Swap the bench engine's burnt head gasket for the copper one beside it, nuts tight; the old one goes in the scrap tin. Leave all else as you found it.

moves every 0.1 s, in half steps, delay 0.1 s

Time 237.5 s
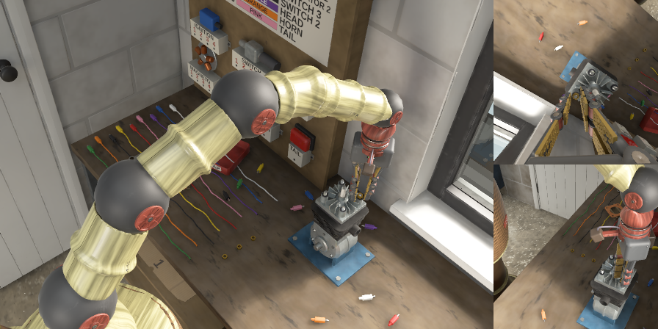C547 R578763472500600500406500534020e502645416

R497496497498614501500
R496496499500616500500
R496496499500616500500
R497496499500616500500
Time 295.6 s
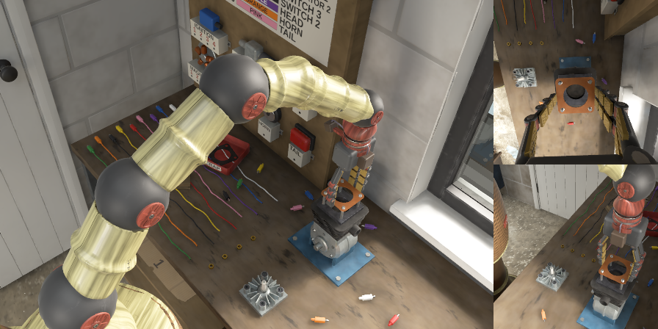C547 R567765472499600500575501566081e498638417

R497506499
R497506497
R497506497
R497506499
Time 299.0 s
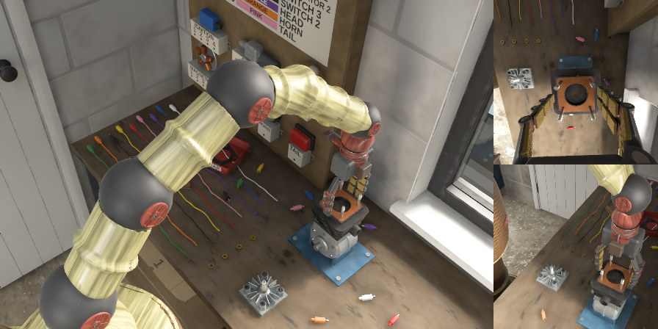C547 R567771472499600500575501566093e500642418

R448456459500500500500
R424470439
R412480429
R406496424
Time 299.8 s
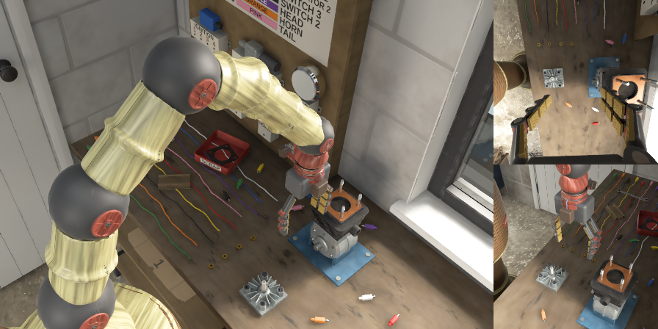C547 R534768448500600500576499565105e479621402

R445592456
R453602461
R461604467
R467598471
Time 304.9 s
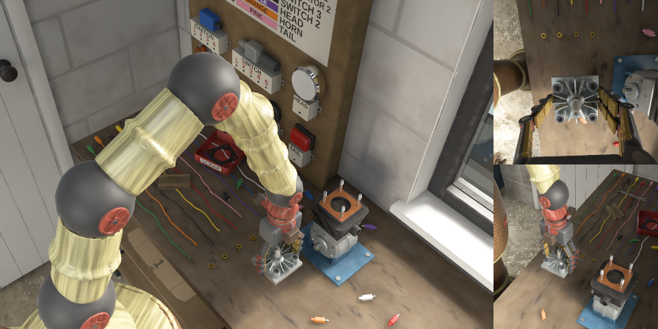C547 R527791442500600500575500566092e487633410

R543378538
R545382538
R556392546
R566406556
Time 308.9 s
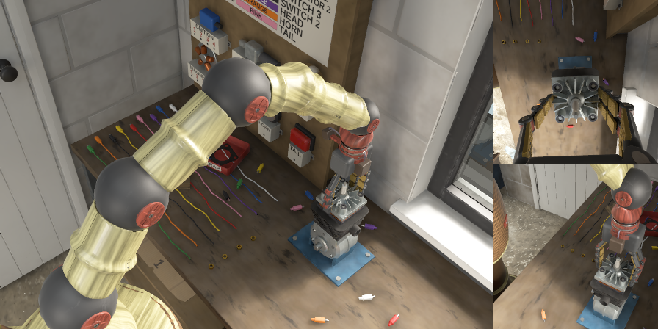C547 R567771472500600500575500566092e499641418

R497504499
R497504499
R497504499
R497504499
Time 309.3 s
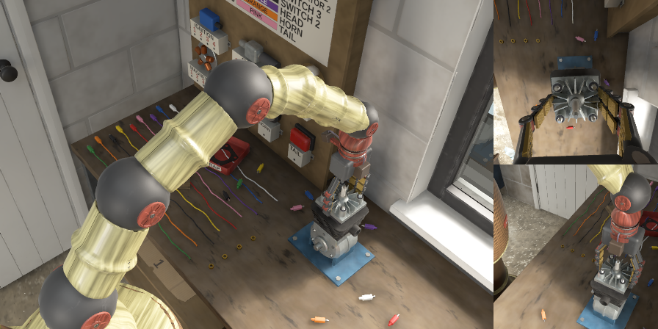C547 R567773472501600500575500566092e499642418

R495502498
R497494499
R497494499
hold
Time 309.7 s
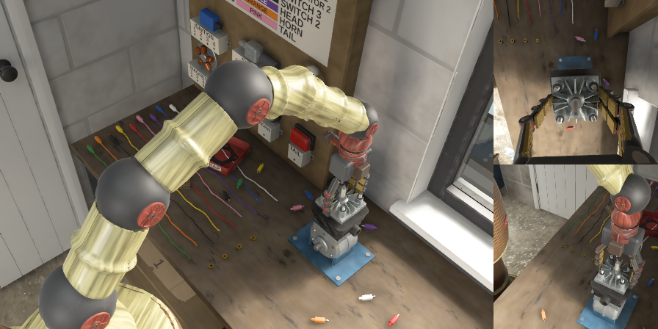C547 R567773473501600500575500566092e500643419

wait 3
R497494497500500500512
R497496497
hold
R496494499
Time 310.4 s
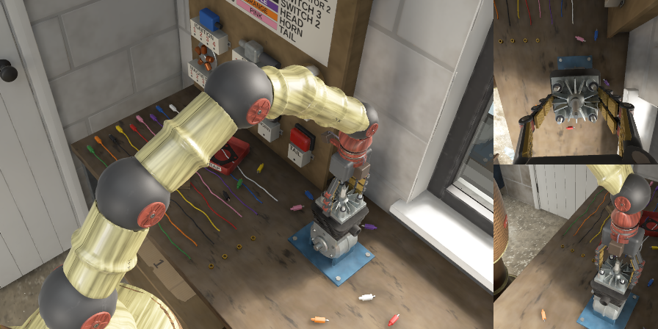C547 R567773472501600500575500566092e500643418

hold
R497496499
hold
hold
hold
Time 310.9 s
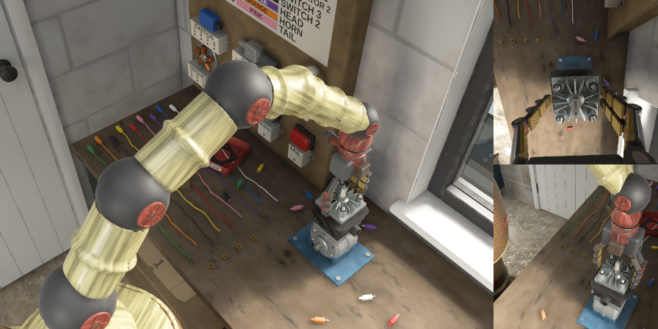C547 R567773472500600500575500566104e500643419

R497470497
R496442499
R496424501
R489430504500496500460
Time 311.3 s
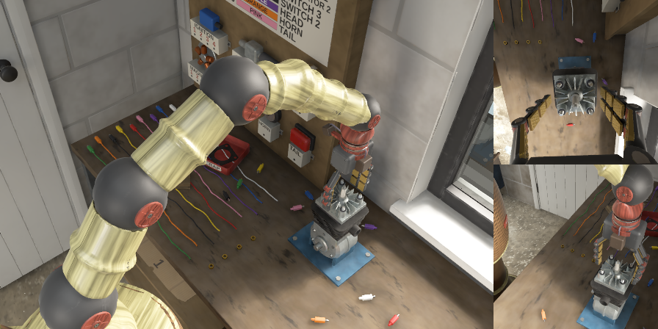C547 R567765473501600500575499566104e498640417

R467450528500478500460
R440474554500456500460
R417498571498440501500
R406516570500434500500
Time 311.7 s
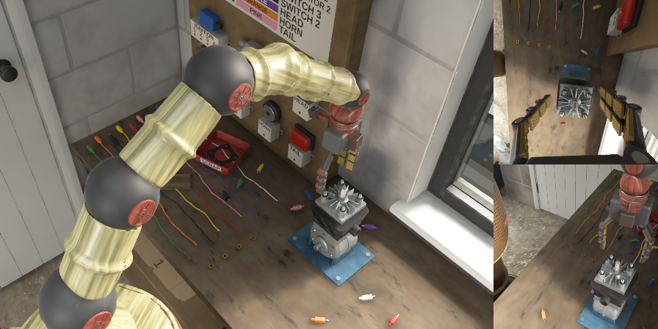C547 R558757481501600500558499581101e492635418

R402540555500430500460
R404558533501430502460
R412578509501430502460
R422590489503430501460
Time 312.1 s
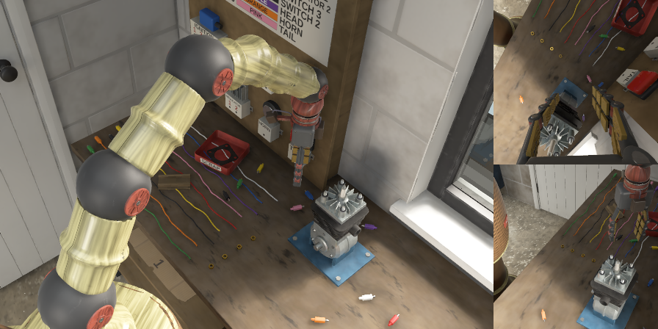C547 R538768493500600499509501600069e484636426

R433598472503430501460
R439600464502430499467
R442602461500428500500
R443600463500430500500
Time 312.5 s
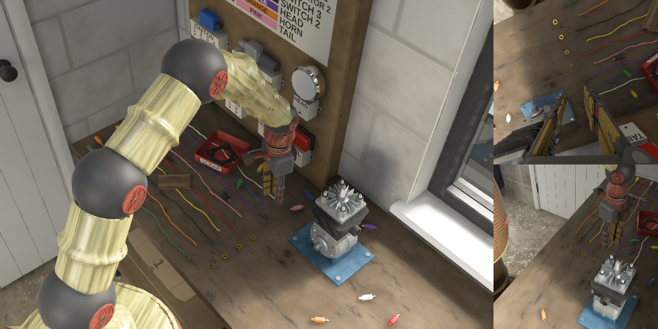C547 R523790487500600500456500590033e482641430

R448592465500434500500
R453580468502442499500
R467554478502460499500
R480530486500478500500
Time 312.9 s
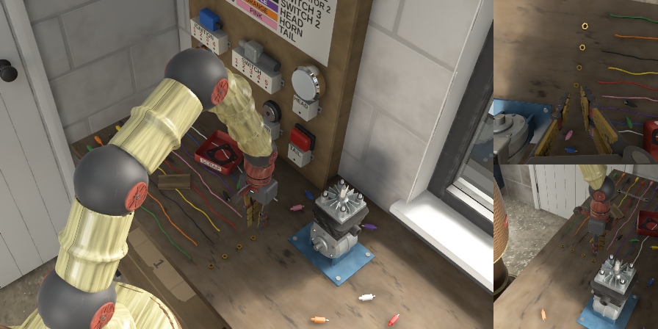C547 R512810481500600500420500560022e482650436

R491510492500490500500
hold
hold
hold
hold
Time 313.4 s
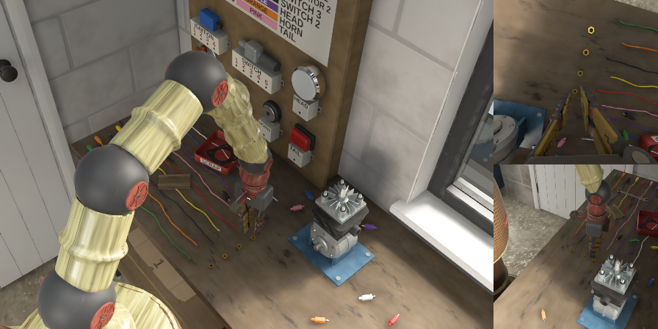C547 R511812480500600500416500555022e482652437

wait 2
R502508499500526500500
R504518499501550502500
R502524499501552502500
R502524499500542500500
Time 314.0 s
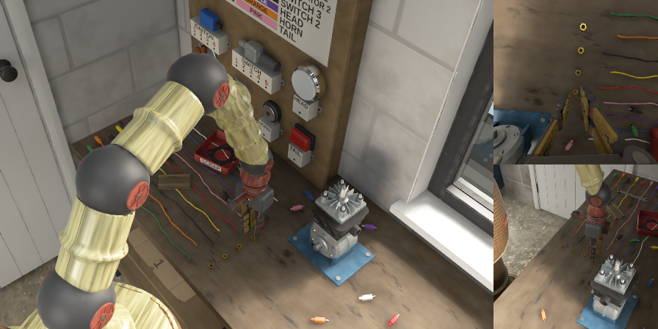C547 R511814480500600500428500569022e483654438

R499526498500524500500
R499526498
R499516498
hold
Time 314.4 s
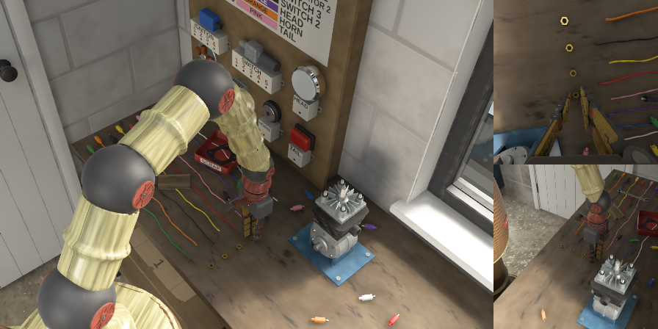C547 R512821480499600500443500582022e485659440

hold
hold
hold
R499500498
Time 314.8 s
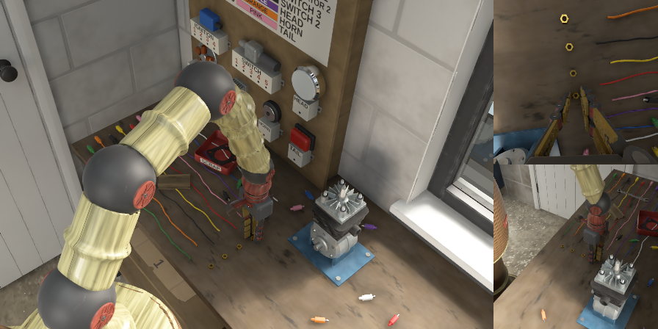C547 R512822480499600500443500582022e485659440

R499504498
R497506499
R497504499
R499496498
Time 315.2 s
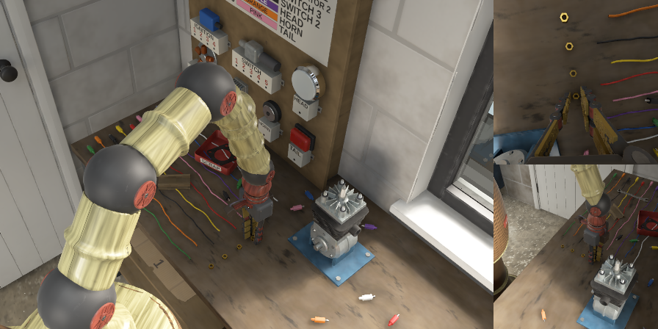C547 R512823480499600500443500582022e485660441

hold
hold
hold
hold
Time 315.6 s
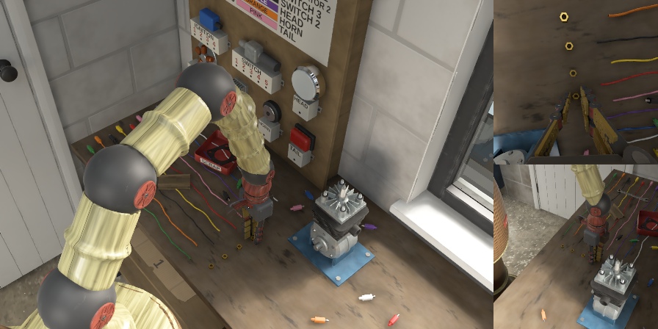C547 R512823480499600500443500582022e485660441

hold
R497496497
R497496499500500500485
hold
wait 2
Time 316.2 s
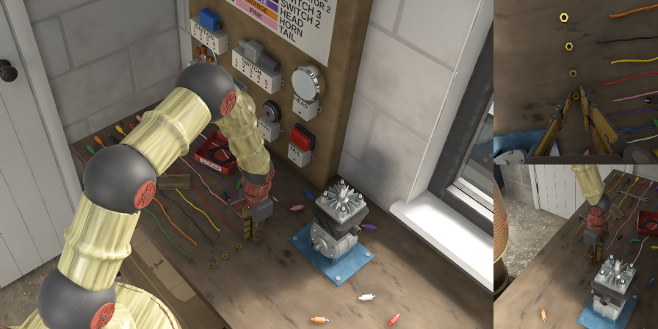C547 R512823480499600500443500582022e485660440

hold
hold
hold
hold
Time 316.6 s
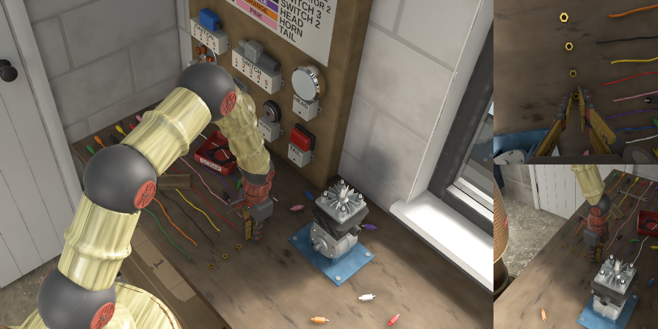C547 R512823480499600500443500582012e485660440

hold
hold
R501470497
R507440496502492499500
R525412492502456499500
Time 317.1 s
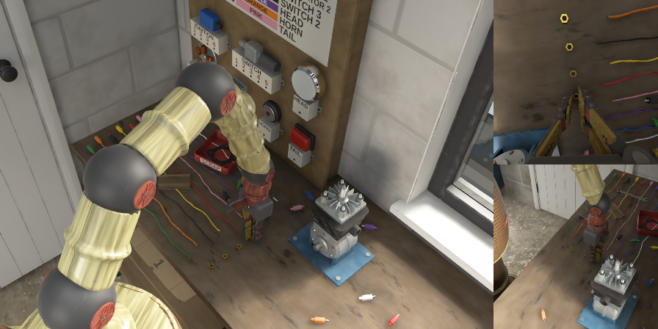C547 R512821480499600500443500582012e485659440

R541402484500418500500
R553394482499398498500
R557394480499390498500
R559392482497388499500
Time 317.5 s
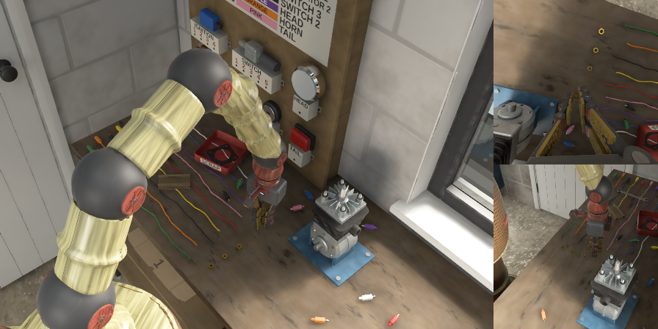C547 R520801477500600501410499543012e484645430

R559390482497388499500
R559390482499388498500
R561390479499388498500
R562392479499388498500
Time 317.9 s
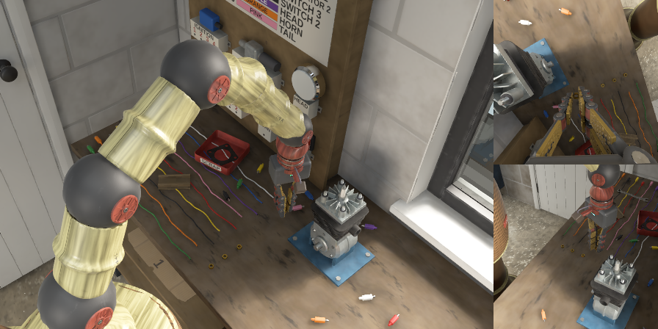C547 R533778473500600501408500461012e483633419

R568398477500388500500
R578412475500392500500
R586428473499396498500
R588462472499402498500
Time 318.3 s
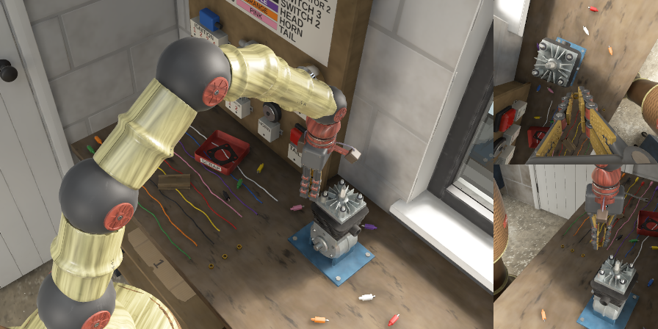C547 R548757467499600501467500406012e484627410

R582492474501412497500
R554516479501442497500
R526522489501474497500
R504524494
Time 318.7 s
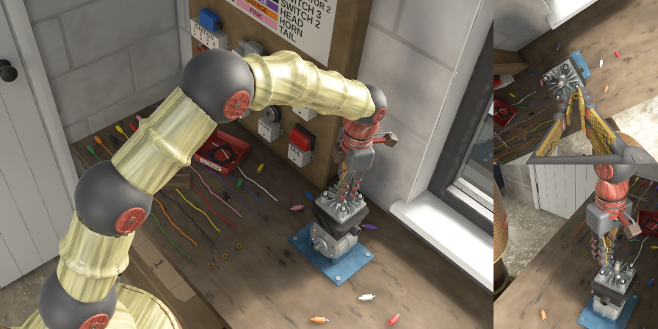C547 R565754462499600500527501404012e493631408

R497522499
R497514499499500498500
hold
hold
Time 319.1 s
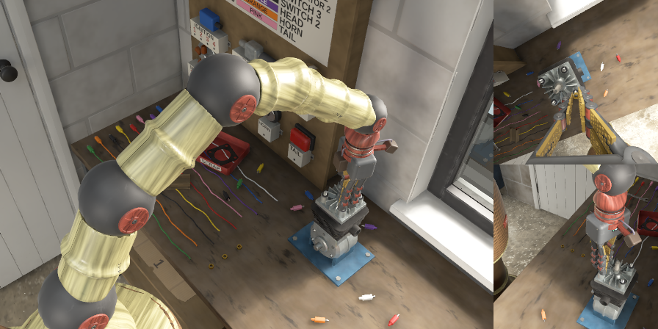C547 R566759461500600500530500405012e494633409

hold
hold
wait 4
R496498499
R494500500
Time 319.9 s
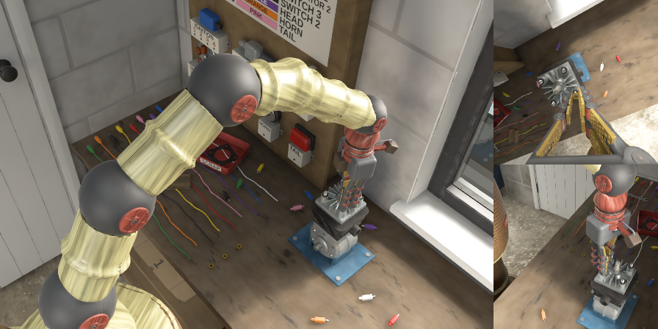C547 R566759461500600500530500405012e494633409

R493504498
R495506498
R497506499
R497504499
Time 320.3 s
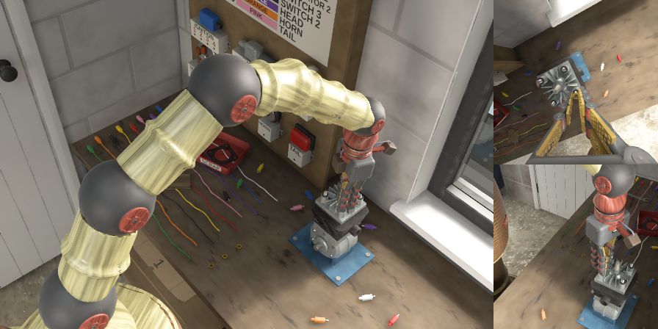C547 R565761462500600500530500405012e495633410

R497504499
R497506499
R497504499
hold
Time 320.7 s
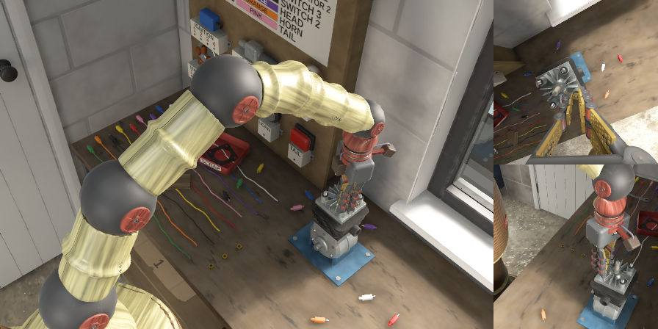C547 R566763462500600500530500405012e495634410

hold
R497500497500548500500
R497500497500596500500
R497500497501614502500
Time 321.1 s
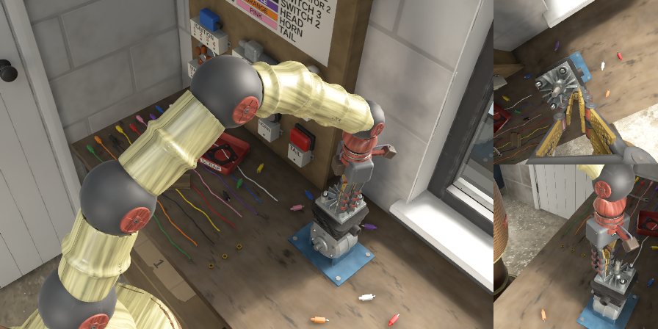C547 R566763462500600500517500401012e495634410

R497500497499616503500
R497500497499618503500
R497500497498618501500
R497500497498616501500
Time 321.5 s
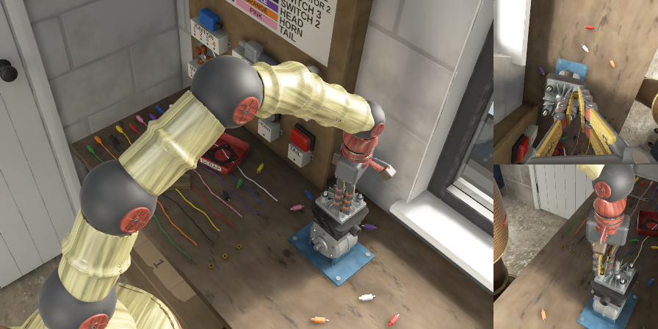C547 R566763462500600500436500423012e495634410

R495500498501616502500
R495500498501616502500
R495500498501618502500
R497500499499618503500
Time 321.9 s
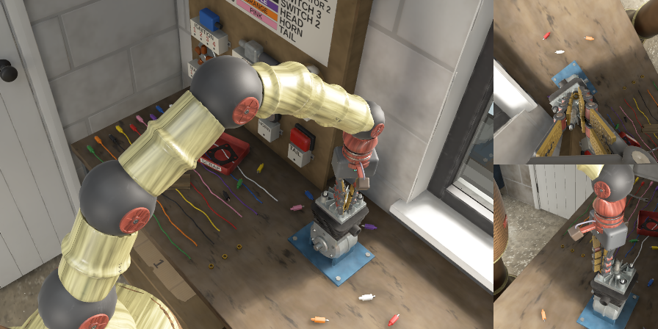C547 R566763462500600500400500499012e495634410

R497500499499616503500
R497500499501616502500
R497500499502616499500
R497500499500616500500
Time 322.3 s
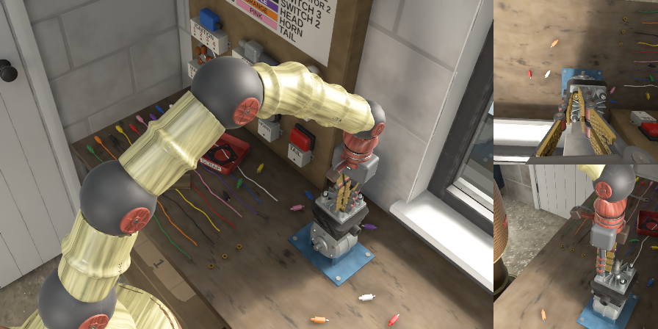C547 R566763461500600500435500576012e496635410

R497500499501618502500
R497500499501618502500
R497500499500616500500
R497500499500616500500
